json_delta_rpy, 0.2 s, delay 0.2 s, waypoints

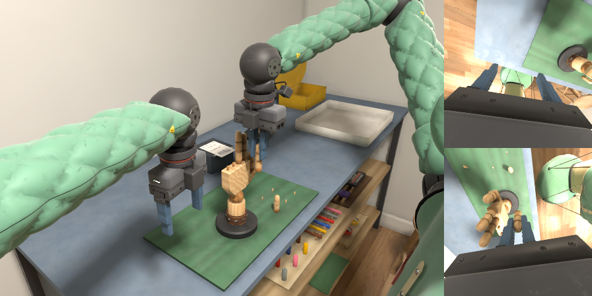R 495 -139 245, 0 0 -100, -99 11 0, 15. L 534 103 206, 0 0 -100, 0 -100 0, 81. Camera 180 493 603, 50 -75 -44, -84 -54 -3

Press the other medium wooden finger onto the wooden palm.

{"right": {"position": {"x": 48.9, "y": 25.6, "z": 35.0}, "rotation": {"roll": 0.2, "pitch": -0.1, "yaw": 0.0}, "grip": 0.00}, "left": {"rotation": {"roll": -0.1, "pitch": 0.1, "yaw": 0.1}}}
